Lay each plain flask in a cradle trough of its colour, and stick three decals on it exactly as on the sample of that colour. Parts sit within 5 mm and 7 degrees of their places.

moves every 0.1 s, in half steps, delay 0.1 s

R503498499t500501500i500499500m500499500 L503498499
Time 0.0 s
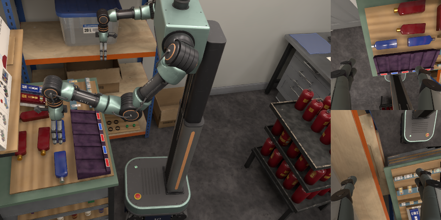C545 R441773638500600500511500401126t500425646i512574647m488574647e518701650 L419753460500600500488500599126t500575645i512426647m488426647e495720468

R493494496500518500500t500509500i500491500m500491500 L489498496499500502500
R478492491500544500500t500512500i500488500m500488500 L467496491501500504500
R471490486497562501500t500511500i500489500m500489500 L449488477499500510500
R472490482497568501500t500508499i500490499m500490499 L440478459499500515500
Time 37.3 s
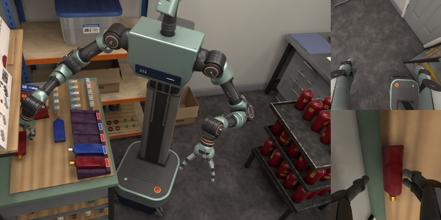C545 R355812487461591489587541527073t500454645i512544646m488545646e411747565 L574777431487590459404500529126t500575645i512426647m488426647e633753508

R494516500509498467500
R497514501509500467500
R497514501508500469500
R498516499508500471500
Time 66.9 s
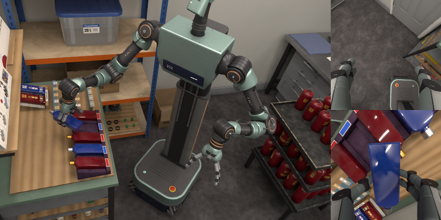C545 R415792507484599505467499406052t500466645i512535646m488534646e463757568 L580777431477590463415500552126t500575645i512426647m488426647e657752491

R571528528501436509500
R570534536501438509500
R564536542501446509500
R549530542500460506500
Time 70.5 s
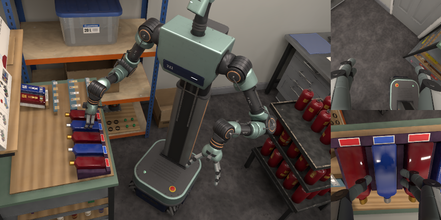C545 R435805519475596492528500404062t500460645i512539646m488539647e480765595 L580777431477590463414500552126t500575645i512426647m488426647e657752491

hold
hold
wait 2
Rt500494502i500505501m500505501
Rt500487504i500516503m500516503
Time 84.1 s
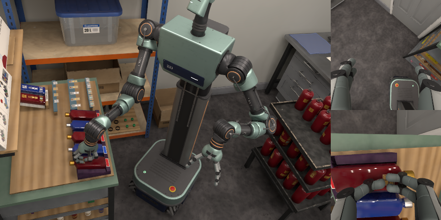C545 R441810457476597493407475472000t500491626i512507628m488507628e494756532 L580777431477590463414500552126t500575645i512426647m488426647e657752491

hold
hold
Ri500503502m500503502
hold
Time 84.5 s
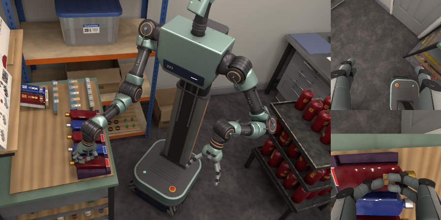C545 R441809457480598495406480472006t500488629i512511630m488511630e490754530 L580777431477590463414500552126t500575645i512426647m488426647e657752491

Rm500502501
Rt500496500i500507501m500507501
R501502503m500508501
R503504503i500508501
R503504503t500498500i500506502m500505502
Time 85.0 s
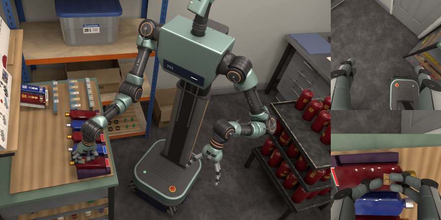C545 R442809457480598495406479472014t500484629i512515630m488516630e491754530 L580777431477590463415500552126t500575645i512426647m488426647e657752491

R503500503m500504502
R501498503499500502500
R494492500497500509500
R483486494494500519500i500501501m500501501
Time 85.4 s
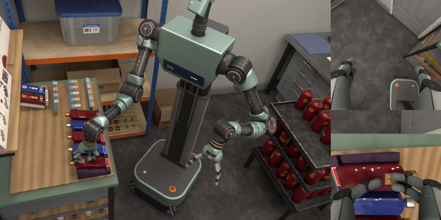C545 R442809457479598494407478472019t500483629i512519631m488519631e492755531 L580777431477590463415500552126t500575645i512426647m488426647e657752491

R475484492492500523500i500499500m500498500
R473488491493500521500i500497499m500497499
R478496495495500515500i500497499m500497499
R486508497
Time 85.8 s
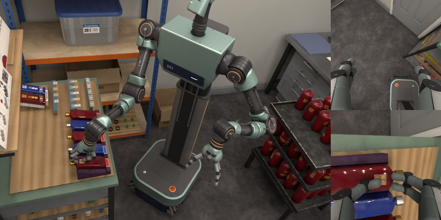C545 R437807455465593490411463473018t500483629i512518631m488518631e494756532 L580777431477590463414500552126t500575645i512426647m488426647e657752491

R495512503
R497508503i500499500
R497502503
R499492504t500499503
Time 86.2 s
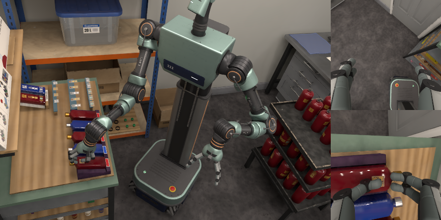C545 R436808455463592489412461474015t500484628i512517631m488516631e494756532 L580777431477590463415500552126t500575645i512426647m488426647e657752491

R504484506501500498500t500498503
R513480506501500496500
R519478506503500492500t500500499
R523482508504500489500
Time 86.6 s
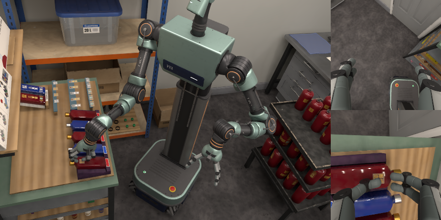C545 R438805455465593490411463473017t500482631i512516631m488516631e495757532 L580777431477590463414500552126t500575645i512426647m488426647e657752491

R517486506502500488500
R509494505
hold
hold
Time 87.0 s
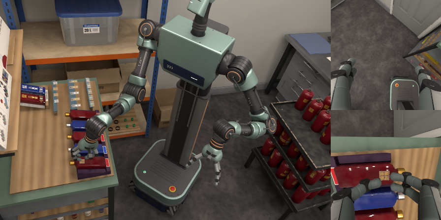C545 R441803456471595491409469473016t500483629i512516631m488516631e495756531 L580777431477590463415500552126t500575645i512426647m488426647e657752491

hold
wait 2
R497500503
hold
hold
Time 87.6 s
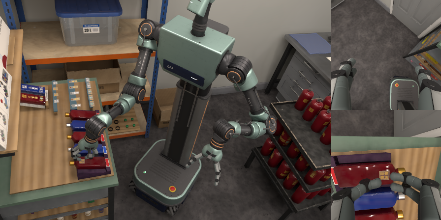C545 R441803456471595491409469473016t500483629i512516631m488516631e495756531 L580777431477590463415500552126t500575645i512426647m488426647e657752491

hold
R492484525t500492500i500508500m500508500
R482474549501500498500
R468472576501500496500t500493500i500507500
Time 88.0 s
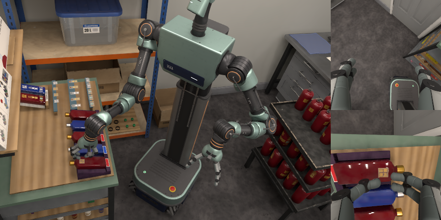C545 R439801459471595491409469473023t500479629i512519631m488520631e495757533 L580777430477590463415500552126t500575645i512426647m488426647e657752491

R456476595502500494500
R448484605502500494500
R443490609503500492500
R440496611503500491500
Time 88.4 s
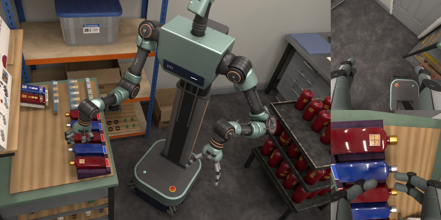C545 R430797478474596492408473472033t500474629i512524631m488524631e487762546 L580777431477590463415500552126t500575645i512426647m488426647e657752491

R440498611503502491500
R441500609503502492500
R443502608503500491500
R441506609503500491500
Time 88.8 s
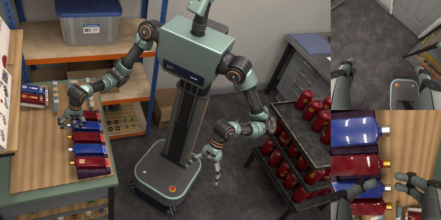C545 R417797501480598494406479472033t500474629i512524631m488524631e471762567 L580777431477590463415500552126t500575645i512426647m488426647e657752491

R441508609503500491500
R441510609503500491500
R441510607501500490500
R441514609501500490500
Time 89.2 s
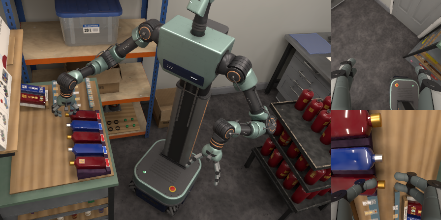C545 R404800524487599497405487472033t500474629i512524631m488524631e456751589 L580777431477590463415500552126t500575645i512426647m488426647e657752491

R442518605503500492500
R443520603503500492500
R443524601503500492500
R447534596502500494500
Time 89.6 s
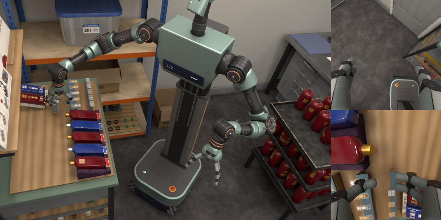C545 R393803543493600498404493472033t500474629i512524631m488524631e448737605 L580777431477590463415500552126t500575645i512426647m488426647e657752491

R451544591501500496500
R465546568501500496500
R476542547
R491526522
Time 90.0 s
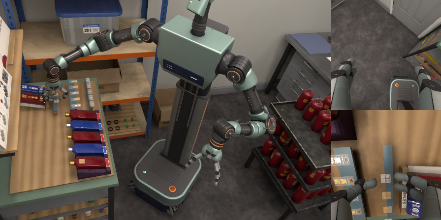C545 R382813562498600499404497472033t500474629i512524631m488524631e447734607 L580777431477590463415500552126t500575645i512426647m488426647e657752491

hold
R502498501
R502496501500500500500
hold
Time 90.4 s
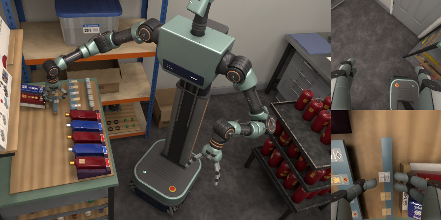C545 R381816564497600499404497472033t500474629i512524631m488524631e447735605 L580777431477590463414500552126t500575645i512426647m488426647e657752491

R502498501
R502504501
R502508501
R503510499
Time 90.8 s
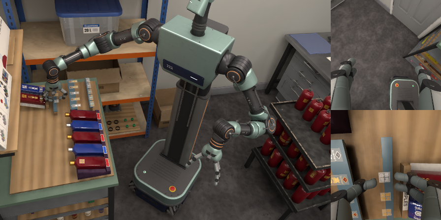C545 R381817564498600499404497472033t500474629i512524631m488524631e447736605 L580777431477590463415500552126t500575645i512426647m488426647e657752491

R503510499
R502510501501500498500
R502506501
hold
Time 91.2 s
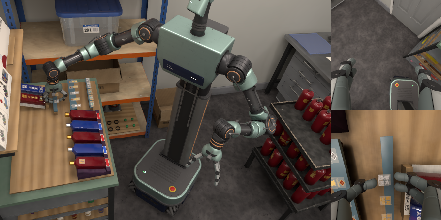C545 R381819564498600499404498472033t500474629i512524631m488524631e448738603 L580777431477590463414500552126t500575645i512426647m488426647e657752491

hold
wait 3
R504498501
hold
hold
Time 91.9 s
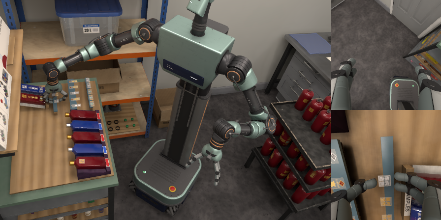C545 R381819564498600500404498472033t500474629i512524631m488524631e448738602 L580777431477590463415500552126t500575645i512426647m488426647e657752491

R502496501
hold
Rt500506500i500496500m500496500
Rt500507500i500490500m500490500
Ri500495500m500495500
R502498501i500500499m500500499
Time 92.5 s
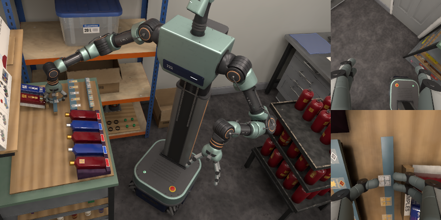C545 R381819564498600499404498472024t500479629i512521632m488521632e448738602 L580777431477590463414500552126t500575645i512426647m488426647e657752491

R502500501t500499499i500498498m500498498
R500498500t500499499
R498498499
R498498499501500498500
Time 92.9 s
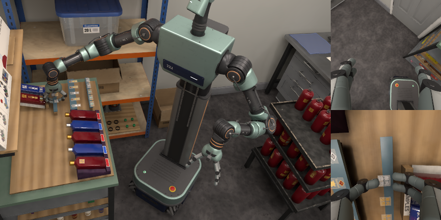C545 R380819564499600500404498472024t500479629i512520630m488520630e448738602 L580777431477590463414500552126t500575645i512426647m488426647e657752491

R498498499t500501500i500498500m500498500
hold
hold
R502496501t500504501i500496501m500496501
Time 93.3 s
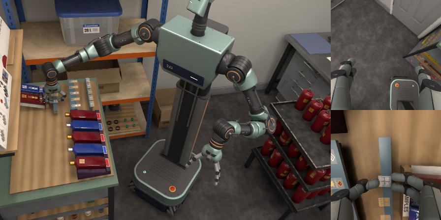C545 R380819563500600500404499472022t500479629i512518630m488518630e448738600 L580777431477590463414500552126t500575645i512426647m488426647e657752491

Rt500504501
Rt500504501i500501500m500501500
Rt500500499i500499499m500499499
R502498501501500498500
